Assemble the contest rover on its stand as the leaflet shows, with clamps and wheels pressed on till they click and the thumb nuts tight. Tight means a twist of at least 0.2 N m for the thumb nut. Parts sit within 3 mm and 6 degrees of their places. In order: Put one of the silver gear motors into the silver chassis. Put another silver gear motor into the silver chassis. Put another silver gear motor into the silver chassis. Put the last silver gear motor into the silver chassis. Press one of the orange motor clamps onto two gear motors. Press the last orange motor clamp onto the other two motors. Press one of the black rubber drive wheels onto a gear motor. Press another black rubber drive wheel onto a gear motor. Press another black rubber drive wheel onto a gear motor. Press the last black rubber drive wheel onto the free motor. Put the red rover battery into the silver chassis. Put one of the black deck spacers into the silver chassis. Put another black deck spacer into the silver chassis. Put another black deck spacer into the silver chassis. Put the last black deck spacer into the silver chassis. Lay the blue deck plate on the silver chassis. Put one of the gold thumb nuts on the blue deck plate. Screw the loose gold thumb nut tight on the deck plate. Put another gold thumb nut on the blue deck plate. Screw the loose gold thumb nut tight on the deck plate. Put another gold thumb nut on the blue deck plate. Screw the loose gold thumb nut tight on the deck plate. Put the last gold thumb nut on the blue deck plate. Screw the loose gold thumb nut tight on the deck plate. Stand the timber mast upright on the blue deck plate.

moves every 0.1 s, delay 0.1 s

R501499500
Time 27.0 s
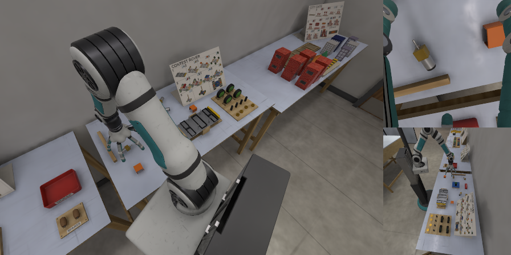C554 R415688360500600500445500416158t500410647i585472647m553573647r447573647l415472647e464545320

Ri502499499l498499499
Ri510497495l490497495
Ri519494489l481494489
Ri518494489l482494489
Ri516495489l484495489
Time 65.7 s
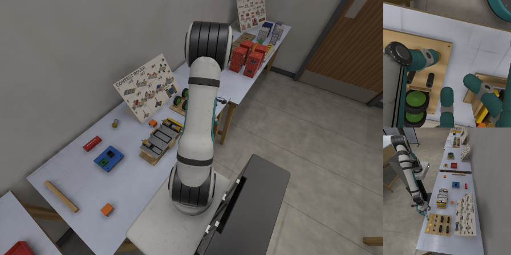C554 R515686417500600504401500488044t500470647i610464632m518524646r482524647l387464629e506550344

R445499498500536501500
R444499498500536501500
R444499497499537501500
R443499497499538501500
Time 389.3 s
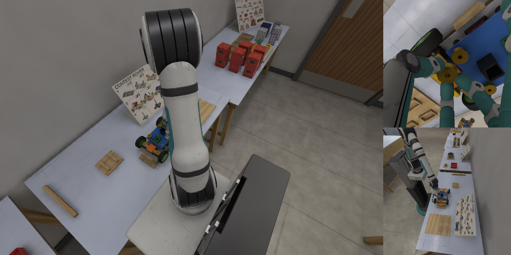C554 R473683381501600499420501560019t500482646i589471645m510515646r490514646l411471645e490538325

R469509461499495501500
R474514468499496501500
R481515478
R488512486499499501500
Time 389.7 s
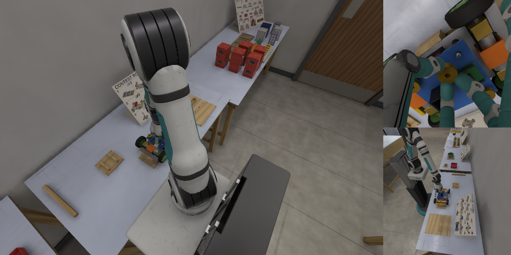C554 R461688367500600498417501555019t500482646i589471645m510515647r490514646l411471645e485538322

R495507493
hold
hold
hold
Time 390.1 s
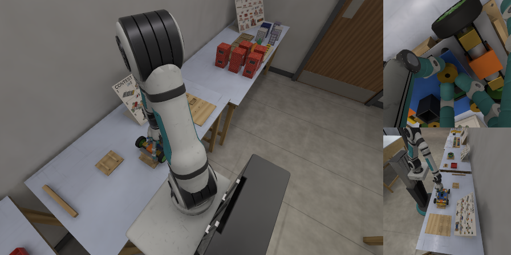C554 R460690365500600498416501554019t500482646i589471645m510515647r490514646l411471645e483539323

hold
Rt499511494m491490493r507494496
R501500501
hold
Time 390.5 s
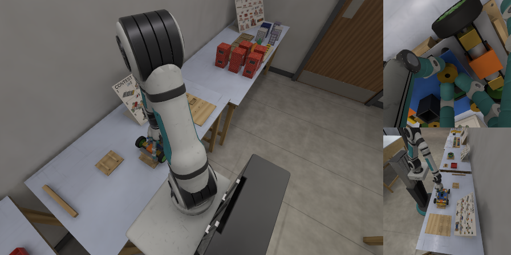C554 R460691365500600498416501554020t500482646i589471645m509516646r490514646l411471645e483539323

hold
hold
R502501499501500500500
R502503499
R501505499
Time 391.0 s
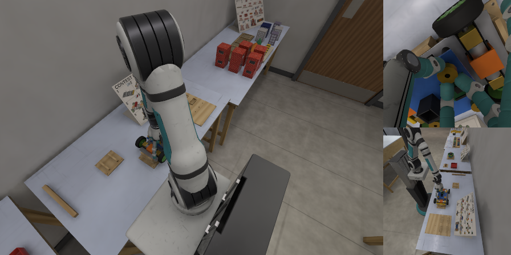C554 R460691365500600498416501555020t500482646i589471645m509516646r490514646l411471645e483539324

R501505500501502500500
R501502500501517501500
R501500499500534501500
R501500500500541500500
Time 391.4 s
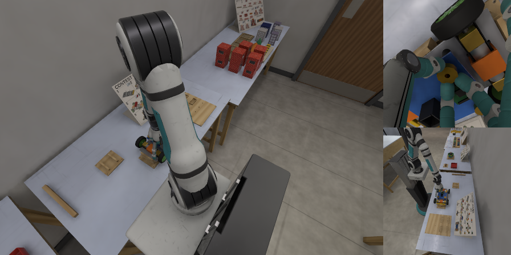C554 R460693365499600500427499569019t500482646i589471645m509515646r490514646l411471645e483539325

R501500500500542500500
R501500499500542500500
R501500499500542500500
R501500499500542500500
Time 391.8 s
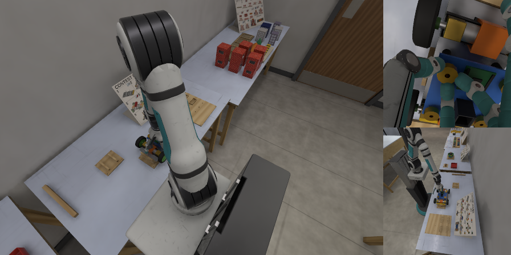C554 R460693365499600500482500598019t500482646i589471645m509515646r490514646l411471645e483539324

R501500500500542500500t499511494m492489492
R501500500500542500500t499511494
R501500500500539500500t499511494
R501500500500524501500t499511494m491490493
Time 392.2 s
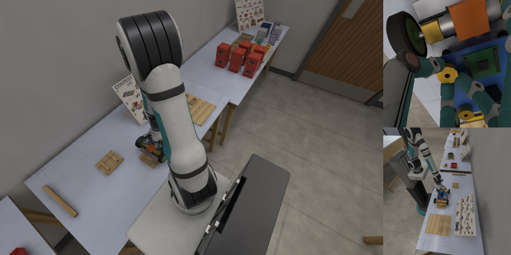C554 R460693365499600501544500590019t500482646i589471645m510515646r491514646l411471645e483539324

R501500500500509501500t499511494
Rt499511494
Rt499511494
Rt499508496m493492495r505495497
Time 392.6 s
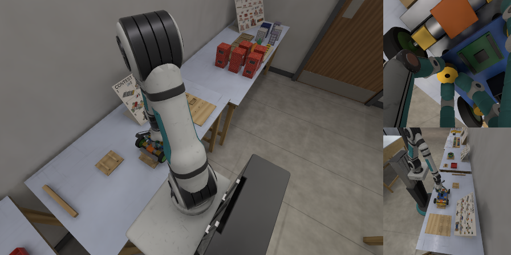C554 R460693365499600501557500582020t500481646i589471645m510515646r490514646l411471645e483539324

Rt500503499m498497499r502498499
Rt500499500m501500500r500501500
Rm500501500r500501500
R500500500m500501500r499501500
Rt500499500r499501500
Ri502499499m501501500r499502500l498499499
Rt500498499m501501499
Rt500499500
Ri509497495m501501500r499501500l491497495
R501499499i513496492r498501500l488496493
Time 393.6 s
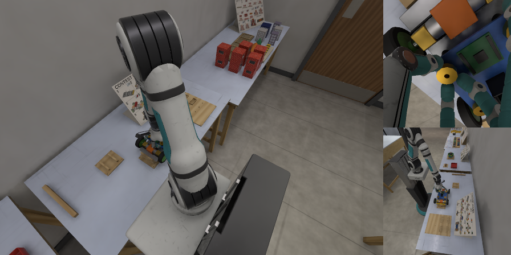C554 R460693365499600501557500582026t500478646i591471644m511517646r489517646l409470644e483539324

R501495499i513496492m501501501l483495489
R501491500t500499500i511496492r499501500l487496491
R501491500500499499500i509497494m501500500l490497492
R501493499499496499500t500501500i509497493m500498500r501499500l494498495
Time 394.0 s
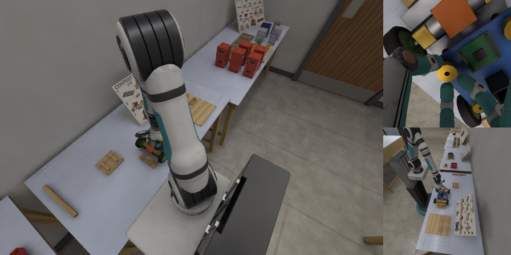C554 R460691365499600501556500583028t500478646i606466635m512518647r487518646l392465633e484538322

R500496499499479499500t500504500m498496500r503496500
R500499500500460499500l498499498
R500500500500450500500t500504500m497496500r503496500
R501499500500448500500t500504500m497496500r503496500
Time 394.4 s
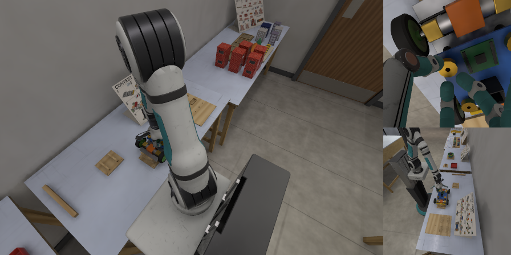C554 R460689365500600500518500598021t500481646i613463629m511515647r489515647l388463629e484538321

R501499500500447500500t500504500
R501500500500447500500t500502499i499500500m498498499r502498499
R501500500500447500500t500500501m499499500r501499500
R501499500500447500500t500501500m499498499r501499499
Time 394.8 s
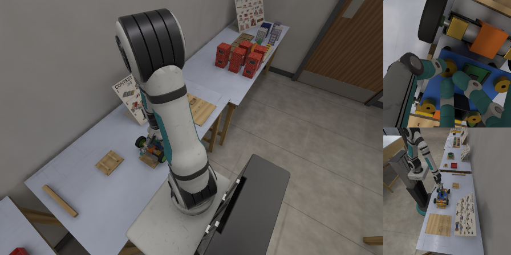C554 R460689365500600500442500581013t500485646i612464630m508512646r492512646l388463629e484538321

R501499499500447500500t500505498i498501502m497495498r503496498l502501502
R501499499500448500500t500501500i501500500m500499500r499500500l499500500
R501499500500448500500m501501501r499501501
R501500500500447500500
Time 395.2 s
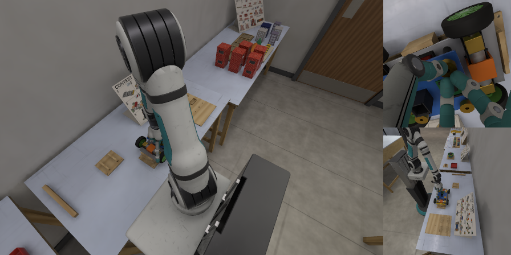C554 R460689365500600500401500515009t500487646i612464630m507509646r492510646l387463629e484538321

R500500500500447500500
R500499500500447500500m500501500
R501499499500447500500
R501500499500447500500
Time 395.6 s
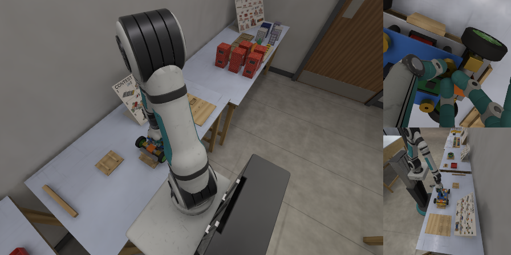C554 R460689365500600500421500439012t500486646i613463629m508511647r492511647l387463629e484538321

R501500500500447500500
R501499500500447500500
R501499500500447500500
R501500500500450500500
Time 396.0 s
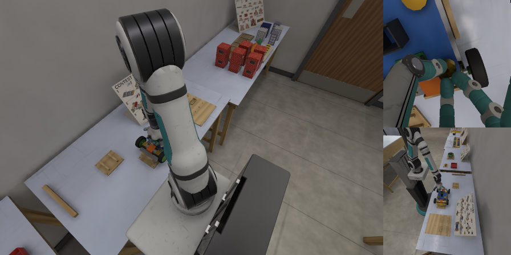C554 R460689365500600500489500401012t500486646i613463629m508511647r492511647l387463629e484538321

R501502500500468500500
R501505499500490500500
R501504499501518500500
R501503500501541500500
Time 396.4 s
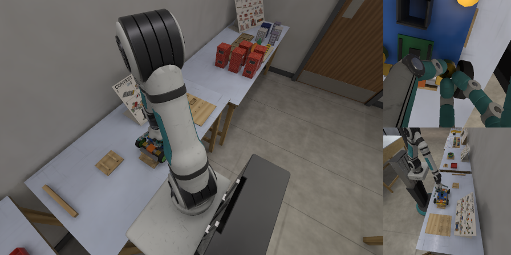C554 R460690365500600500523500403011t500486646i613463629m508511647r492510645l387463629e483538322

R501503501500551501500
R501503501500553500500
R501503501500554500500r497501502
R501503501500554500500
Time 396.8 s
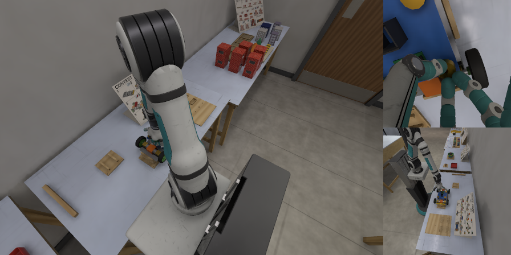C554 R460690365500600500452500412011t500486646i613463629m509511647r494511645l387463629e483538322

R502503501500554499500r496501503
R502503501500554499500
R502503500500554500500r495501503
R502503500500553500500r494501503
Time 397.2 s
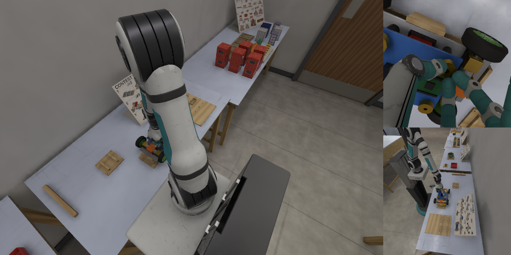C554 R460690365500600500403500474011t500486646i613463629m509511647r494511646l387463629e484538322

R502503500499553499500
R502503499499554499500r493501503
R502503499500554500500
R502503499500554500500r492502503
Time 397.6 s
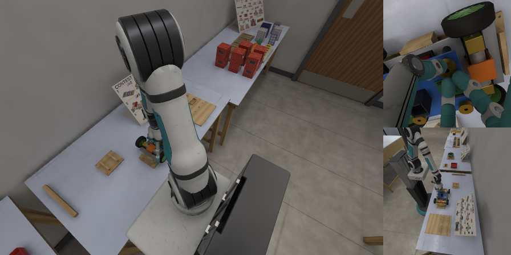C554 R460690365500600500414500550011t500486646i613463629m509511647r494511646l387463629e484538322

R502503499499554500500r492502503
R502503499499553500500r491503503
R503503499499553500500r491503504
R503503498499554500500
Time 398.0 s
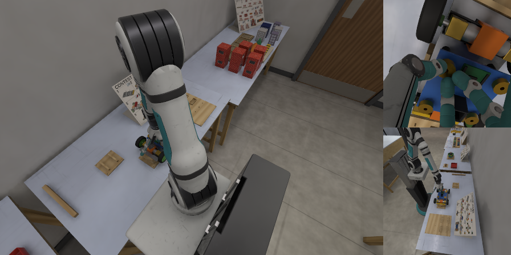C554 R460690365500600501475499597011t500486646i613463629m509511647r493510645l387463629e483538322

R502502498499554500500r491504504
R502503498500553500500
R502503498500553500500r490504504
R502503498499554500500
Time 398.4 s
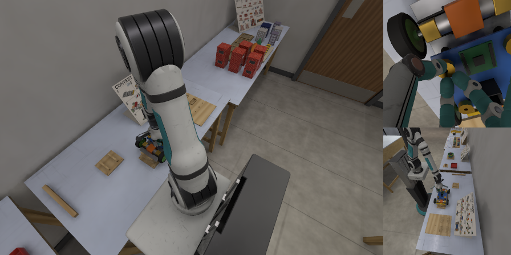C554 R460690365500600501552499586011t500486646i613463629m508512647r493510646l387463629e483538322

R502503498499554501500r491505505
R502503497500554501500r491505505
R501503497500554500500
R501503498499553500500
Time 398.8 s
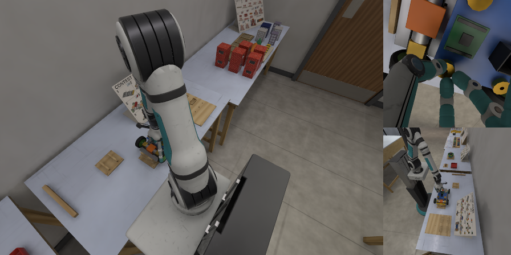C554 R460690365500600501597500523011t500486646i613463629m508512647r492510646l387463629e483538322

R501503498499553500500r490506505
R501503498500554500500
R500503498500554500500
R500503498500542501500
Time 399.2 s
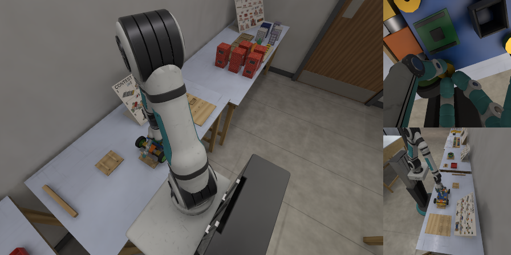C554 R460690365501600500584500446012t500486646i613463629m508512647r492511647l387463629e483538322

R500503499500521500500
R500503499500506500500
Rr490506504
hold
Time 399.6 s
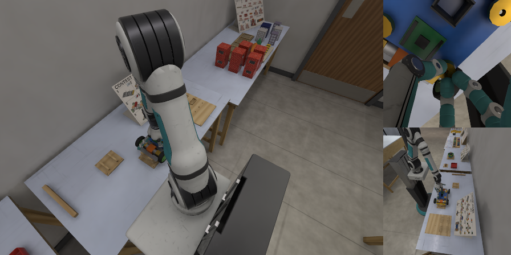C554 R460690365500600500567500425012t500486646i613463629m508512647r492511647l387463629e483538322

R500502499
R500499499
R500498498500489500500
R501498499500468500500r499502501
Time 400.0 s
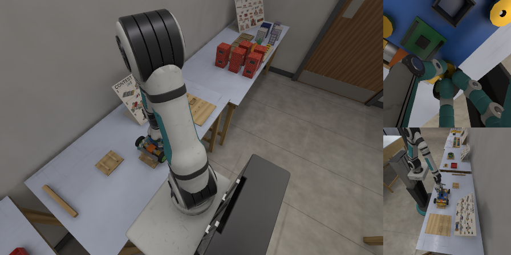C554 R460690365500600500568500427017t500486646i613463629m508512647r485515649l387463629e484538322

R501499500500453500500r506497498
R501499500500448500500r508496497
R501499500500448500500r506496497
R501499500500448501500
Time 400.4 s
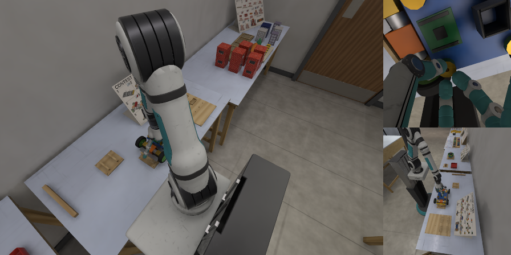C554 R460690365501600500599499488014t500486647i613463629m508512647r490513648l387463629e484538321

R501500499500448501500
R501500499500448500500
R500500500500447500500
R500499500500447500500
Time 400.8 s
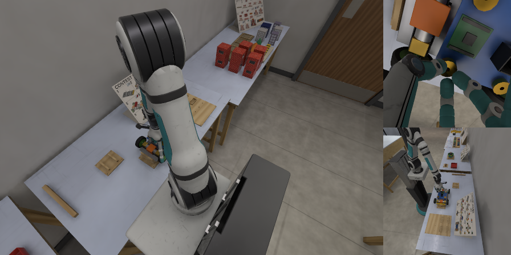C554 R460690365500600500578500562013t500486647i613463629m508512647r491512647l387463629e484538321

R501499500500448500500
R501500500500448500500
R501500500500448500500
R501499500500448500500
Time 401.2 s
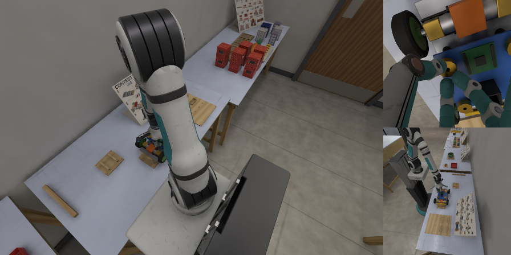C554 R460690365500600500510500599013t500486647i613463629m508512647r491512647l387463629e484538321

R501499499500448500500
R501500499500448500500
R501500500500448500500
R501499500500448500500
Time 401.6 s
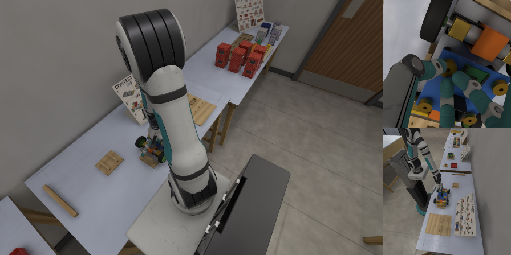C554 R460690365500600500437500577013t500486647i613463629m508512647r491512647l387463629e484538321

R500499500500447500500
R500500500500447500500
R501500500500448500500
R501499499500448500500
